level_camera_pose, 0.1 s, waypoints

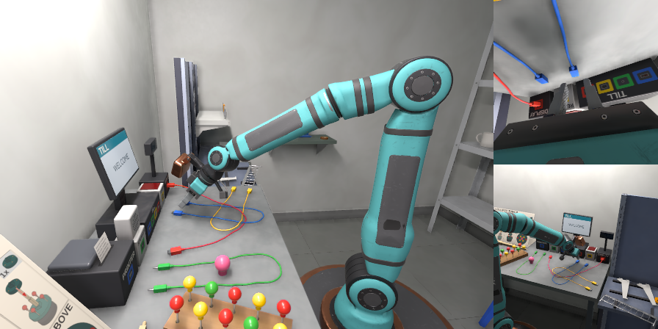R -211 432 794, -64 77 8, -13 -1 -99, 30. Camera 1249, 1 34 94, 100 -3 0
R447608448436577508487499401030

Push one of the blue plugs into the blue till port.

R446610449
